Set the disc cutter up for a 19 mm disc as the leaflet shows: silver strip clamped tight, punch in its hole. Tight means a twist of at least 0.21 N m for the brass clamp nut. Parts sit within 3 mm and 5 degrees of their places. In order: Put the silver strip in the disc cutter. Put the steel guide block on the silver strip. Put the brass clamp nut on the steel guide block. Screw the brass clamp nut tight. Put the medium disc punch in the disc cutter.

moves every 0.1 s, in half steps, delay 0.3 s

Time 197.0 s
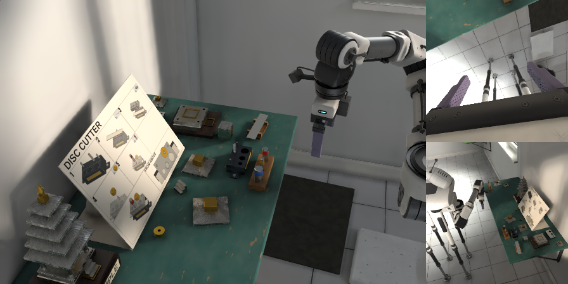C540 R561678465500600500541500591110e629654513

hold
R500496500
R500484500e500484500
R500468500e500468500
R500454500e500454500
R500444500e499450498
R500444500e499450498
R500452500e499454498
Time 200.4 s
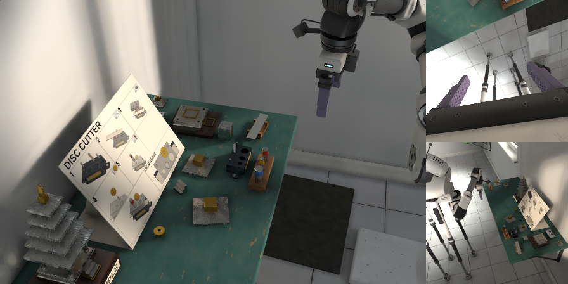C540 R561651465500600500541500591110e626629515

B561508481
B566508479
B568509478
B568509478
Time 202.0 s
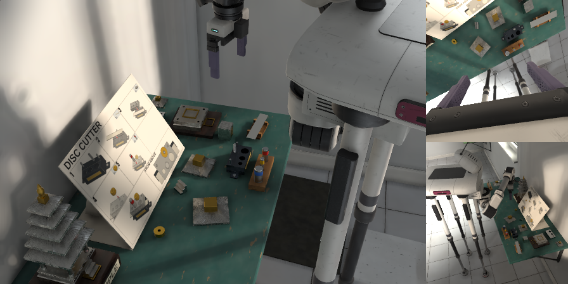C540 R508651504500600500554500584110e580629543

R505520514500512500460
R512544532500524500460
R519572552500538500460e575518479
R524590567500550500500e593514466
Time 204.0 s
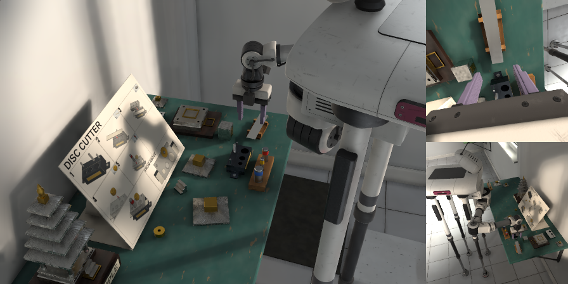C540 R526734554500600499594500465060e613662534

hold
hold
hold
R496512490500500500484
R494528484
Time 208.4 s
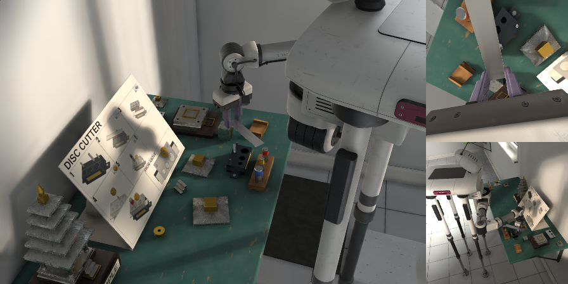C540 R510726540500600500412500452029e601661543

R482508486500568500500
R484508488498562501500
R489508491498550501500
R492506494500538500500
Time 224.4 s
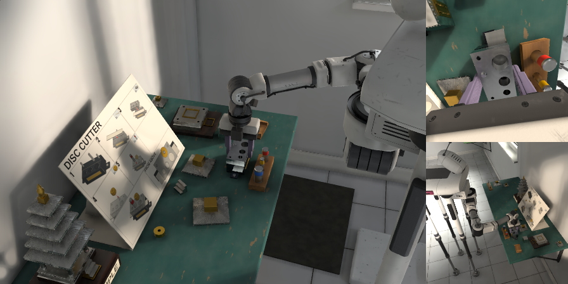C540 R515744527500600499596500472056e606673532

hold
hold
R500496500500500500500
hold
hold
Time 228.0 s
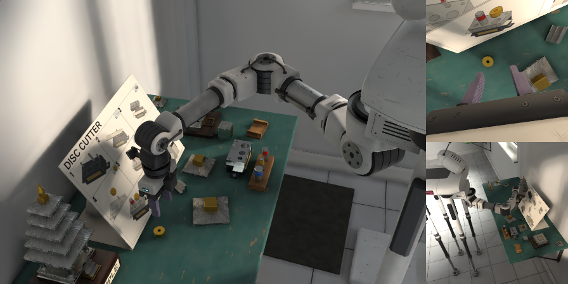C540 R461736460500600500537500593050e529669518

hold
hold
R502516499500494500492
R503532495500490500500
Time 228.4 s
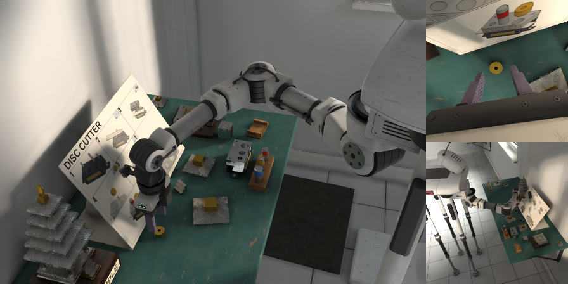C540 R460742458501600500533500594050e528672517

R503542495500492500500
R500540497e502526499
R500534500
R500528500
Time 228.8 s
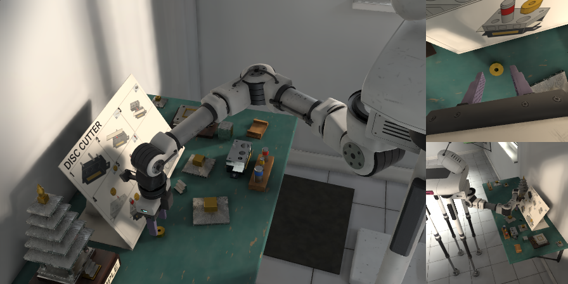C540 R460747457500600500529500596042e527674517

R500514500
hold
hold
R500500500500500500473
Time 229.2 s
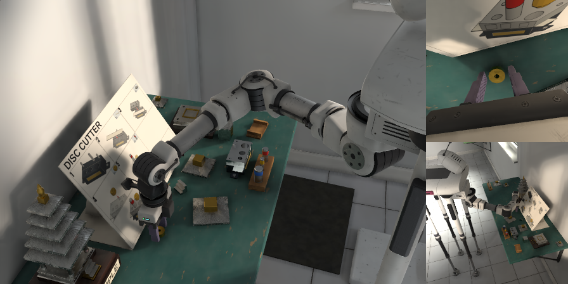C540 R460752457500600500529500596042e527678516

hold
hold
hold
hold
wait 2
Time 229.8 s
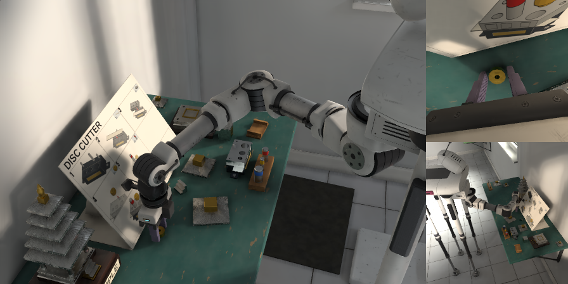C540 R460752457500600500529500596029e527678516

hold
R500478500
R501452502
R508422509
R516408521
R531402542
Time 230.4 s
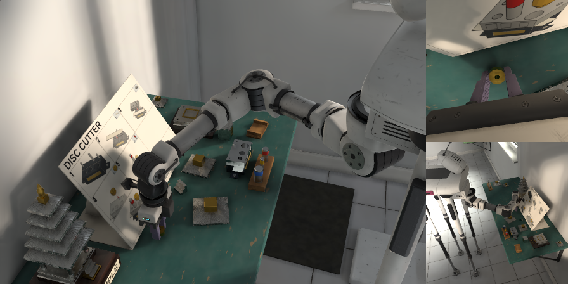C540 R460748457500600500529500596028e528675517

R545408564
R561428585e587466548
R570450598500498500500e606484551
R577476606
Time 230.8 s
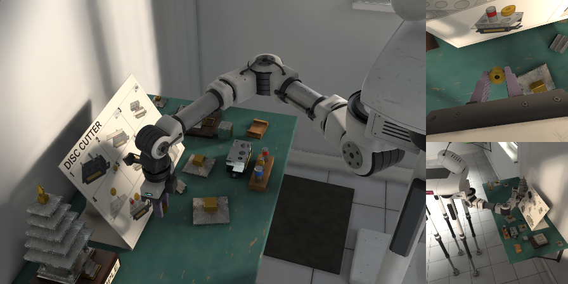C540 R464732463500600500529500596028e532668520

R578490607
R579500609500500497500
R578500610
R578500610
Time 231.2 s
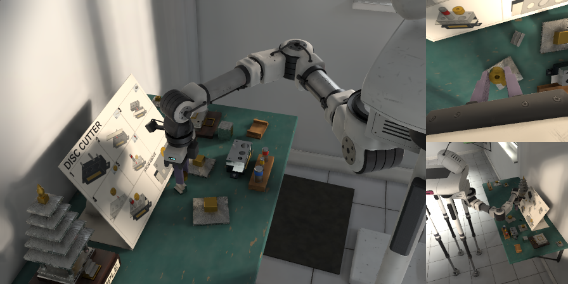C540 R478723483499600500528501596028e552663530

R576500609
R576502609502498499500
R576508609
R573524601e584518490
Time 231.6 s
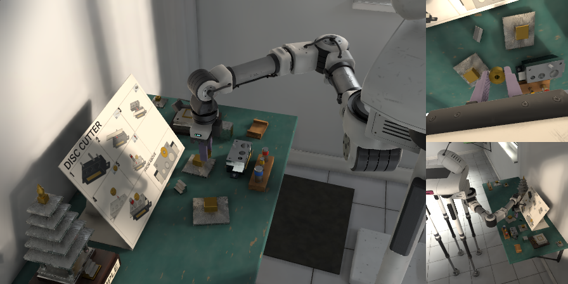C540 R495723507500600499528501596028e582662535

R562542586
R543554558
R523550533
R509532511
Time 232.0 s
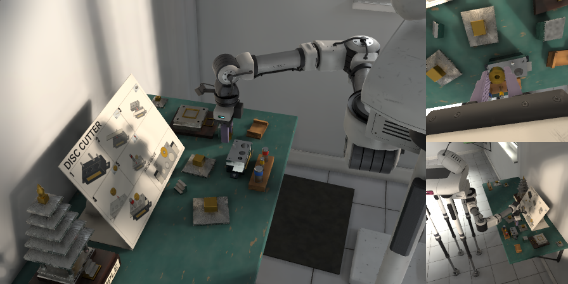C540 R509727528500600499527501596028e600666534

R503512503
hold
hold
hold
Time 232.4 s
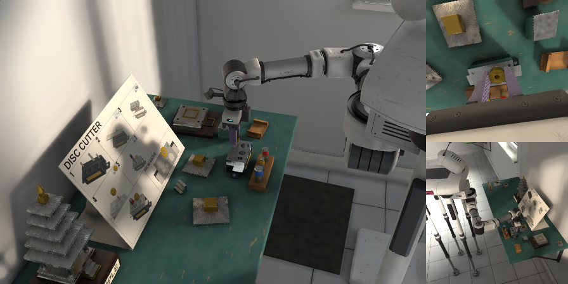C540 R512734532500600500527500596028e603669533

R499502498
R499506498499500498500
R500508500
R500510500
R500510500
R500510500
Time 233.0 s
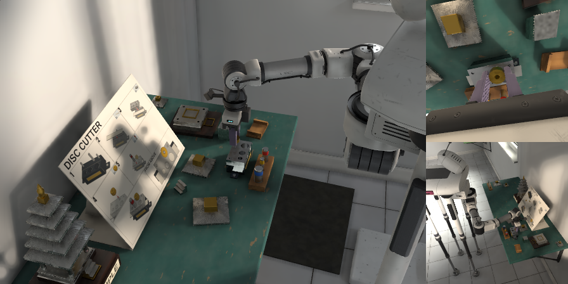C540 R512735532500600499527501596028e602669533

R500508500
R502510499
R502510499
R500510500
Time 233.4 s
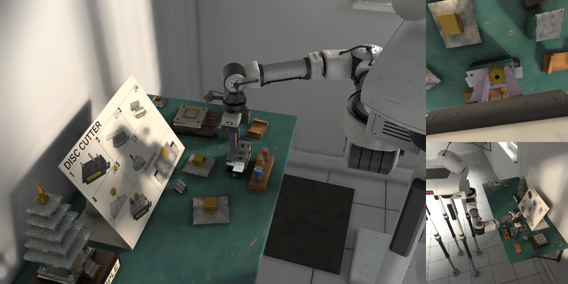C540 R512737532501600499527501596028e602670533

R500512500
R500514500
R500500500
hold
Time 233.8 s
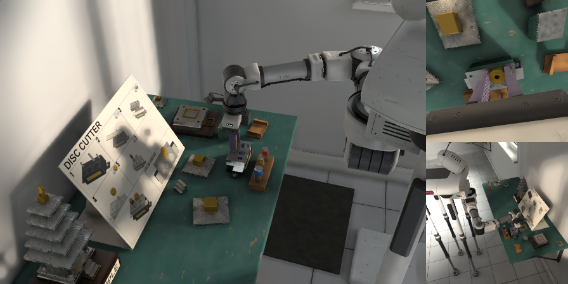C540 R512738531500600499527501596028e602670533

hold
hold
hold
hold
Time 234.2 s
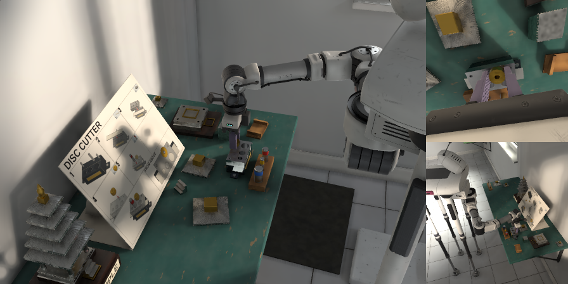C540 R512738531500600499527501596028e602670533

R500502500500540500500
R500502500500582500500
R500502500500612500500
R500502500500622500500e504514499
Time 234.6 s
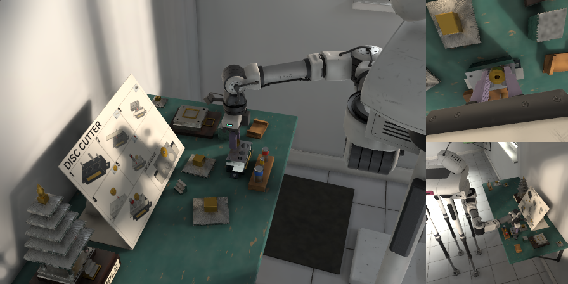C540 R512738531500600499528501596028e602670533

R500502500500628500500
R500502500500630500500
R500502500501630502500e502514499
R500502500501628502500
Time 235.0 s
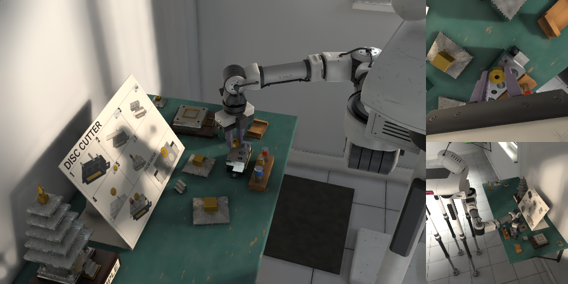C540 R512738532501600499587500549028e602671533

R500502500500628500500
R500502500500630500500e503520497
R499502498500630500500
R499502498500630500500
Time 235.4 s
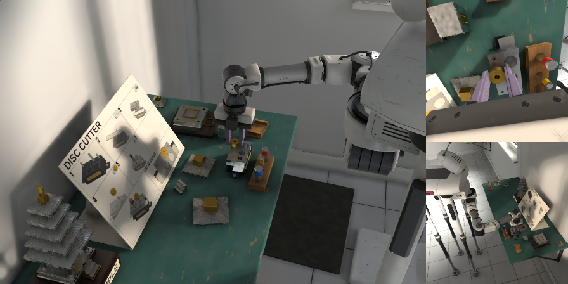C540 R512738532500600499593499462028e603674533

R500502500501630502500
R498502501500630500500
R498502501500630500500e500524497
R498502501501630502500
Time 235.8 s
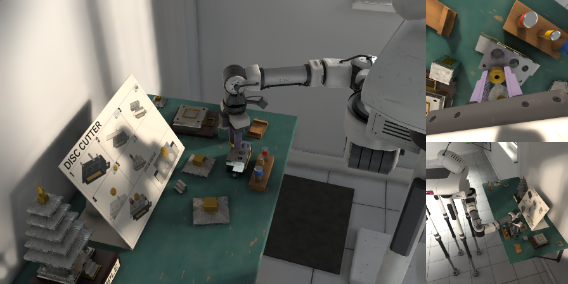C540 R512738531500600499517499401028e603678533

R498502501500630500500
R498502501500630500500
R498502501502630499500e499526496
R498502501502630499500
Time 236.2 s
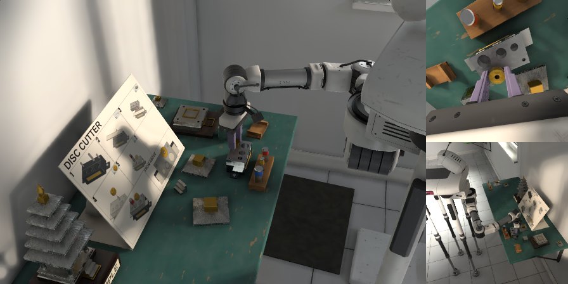C540 R512738531500600498434499425028e603682532

R498502501500630500500
R498504501500628500500
R500504500502628499500
R500504500502628499500e496532493
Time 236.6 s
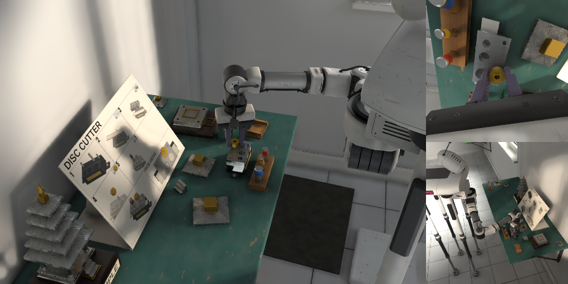C540 R512738531500600499400500506028e603687531

R500504500500618500500
R500504500500600500510
R500502500500562500508
hold
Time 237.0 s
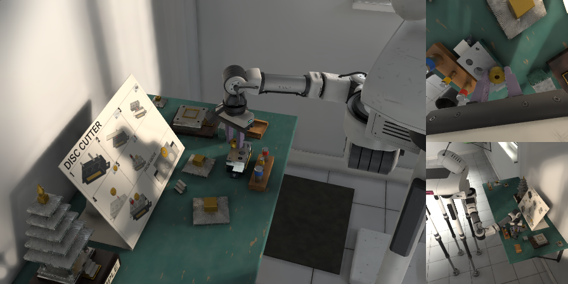C540 R512738531500600499432501574028e602690530

hold
R500500500500492500500
R500500500500454500500
R500500500500410500500
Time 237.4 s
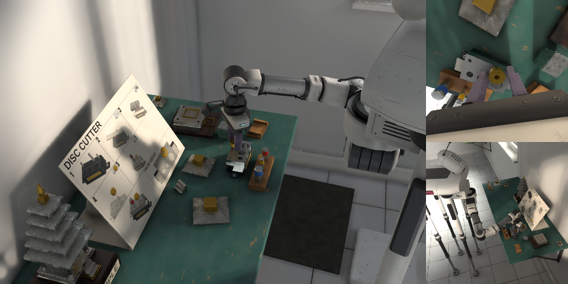C540 R512739531500600499464501593038e602694529

R501500502500382500500
R500500500500374500500e502476506
R500498500500372500500
R500500500500370500500
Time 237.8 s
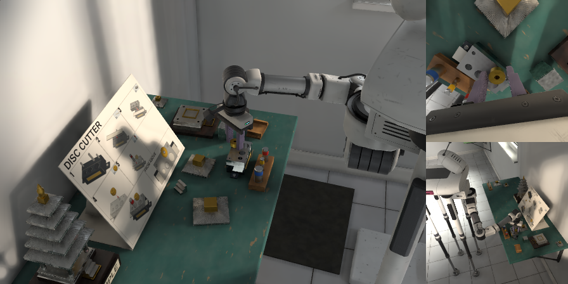C540 R512739531500600499423501563036e602690530

R501500502500370500500
R500500500500370500500e501478504
R500500500500370500500
R499500498500370500500
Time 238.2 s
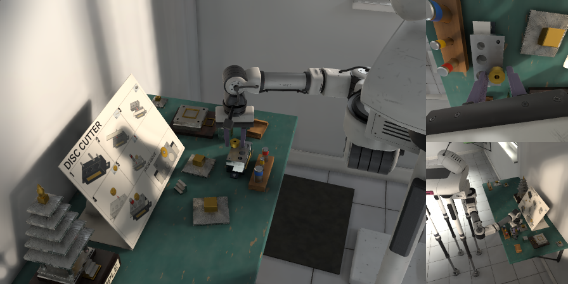C540 R512739532500600499400500490036e603686531

R500498500500372500500e500482503
R500498500500372500500
R500500500500370500500
R500500500500370500500
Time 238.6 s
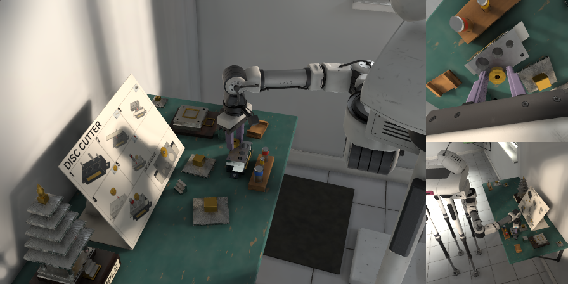C540 R512739531500600499455499411036e603680532

R500500500500370500500e498488501
R500500500500370500500
R500500500500370500500
R500500500500370500500
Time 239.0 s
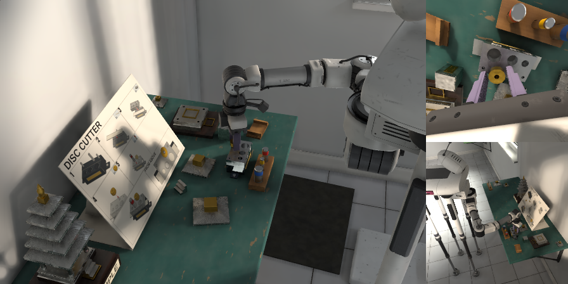C540 R512739531500600499542499409036e603677533

R500500500499372498500e498490501
R500500500499372498500
R498500501500370500500
R500500500500370500500
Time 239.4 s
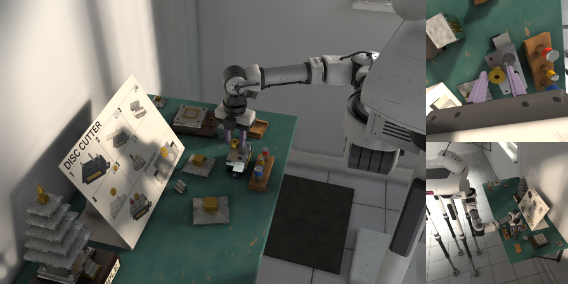C540 R512739531500600499594500466036e603674533

R500500500500370500500e503492500
R500500500500372500500
R500500500500376500500
R500500500500388500479
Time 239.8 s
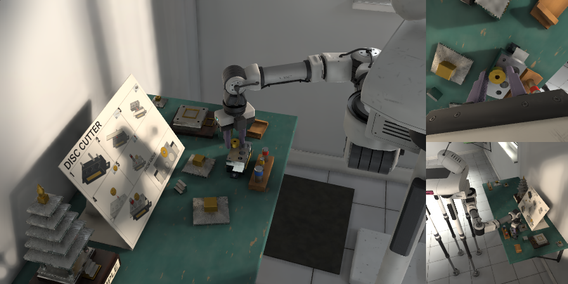C540 R512739531500600499579500561036e602671533

R500500500500426500500
hold
hold
hold
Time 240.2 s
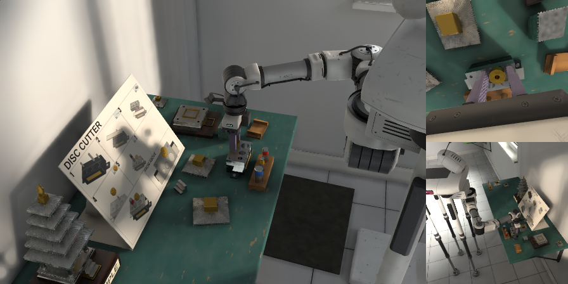C540 R512739531500600499521501598036e602670533

hold
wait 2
R500500500500546500500e497510500
R500500500500592500500
R500500500500622500500
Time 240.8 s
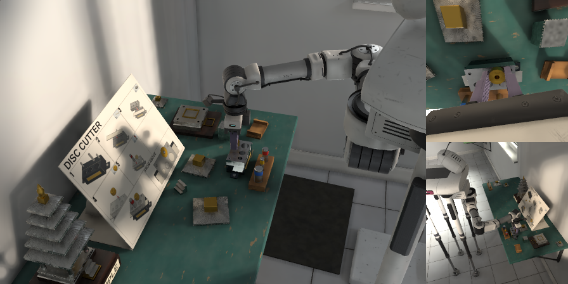C540 R512739531500600499515501599028e602669533

R500500500500626500500e502514499
R500500500500628500500
R500500500500630500500
R500500500500630500500
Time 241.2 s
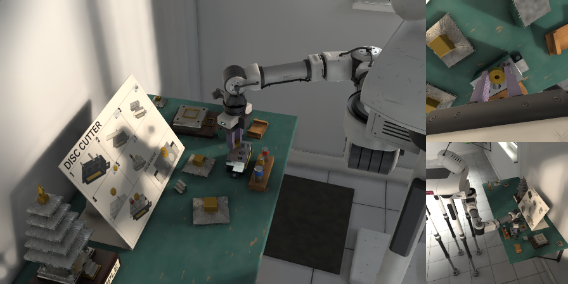C540 R512739531500600499570501572028e602671533

R500500500500630500500
R500500500500630500500e502518499
R500500500500630500500
R500500500500630500500
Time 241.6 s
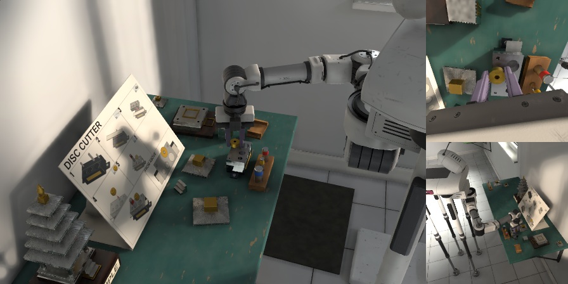C540 R512739532500600499600500490028e603673533

R500500500500628500500
R500500500500630500500e499516498
R500500500500630500500
R498500501500630500500
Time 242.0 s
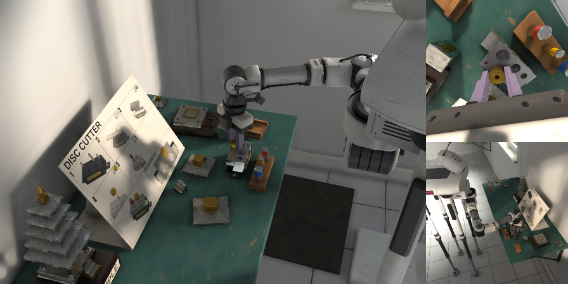C540 R512739531500600499545499411028e603677533

R498500501500630500500e497522497
R498500501500630500500
R498500501500630500500
R498500501500630500500
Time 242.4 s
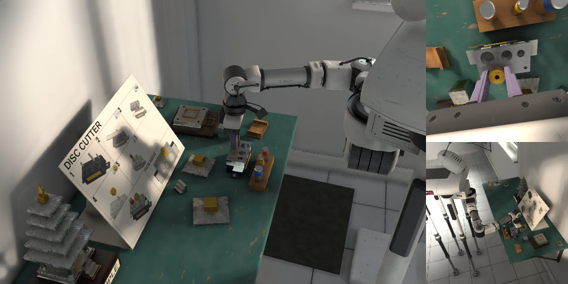C540 R512739531500600499458499409028e603680532

R498500501500630500500e499526496
R498500501500628500500
R500500500500628500500
R500500500500630500500e496530493
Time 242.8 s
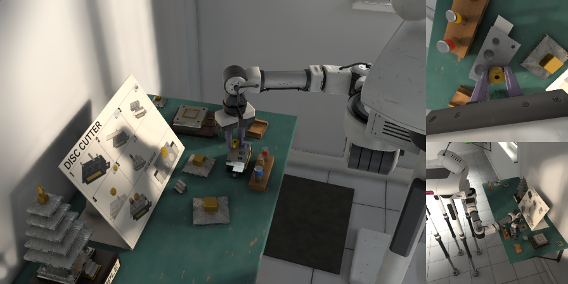C540 R512739531500600499406500466028e603683532

R500500500500630500500
R500500500500626500500
R500500500500614500510
R500500500500572500508
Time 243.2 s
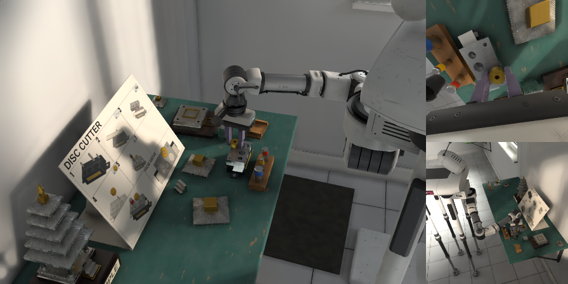C540 R512739531500600499415501552028e602689531

R500500500500530500500
hold
R500500500500492500500
R500500500500452500500
